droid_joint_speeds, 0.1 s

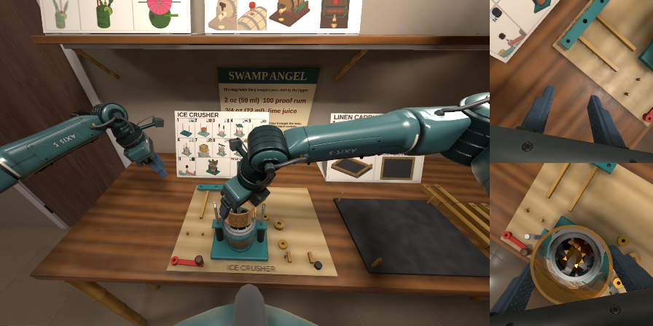R joints 102 22 -100 114 -98 67 51, 407 22 202, 25 24 -94, 70 -72 0, 89. L joints 78 52 -73 79 -86 81 -38, 562 287 184, 15 -30 -94, -89 -45 0, 44. Torso joints 409. Base. Camera 116 2 551, 80 2 -61, 2 -100 0

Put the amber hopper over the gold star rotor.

[-0.05, -0.01, -0.04, 0.02, -0.08, -0.03, 0.05, 0.28, 0.00, 0.00, 0.00, 0.00, 0.00, 0.00, 0.00, 0.60, -0.001, 0.000, 0.000, 0.00]
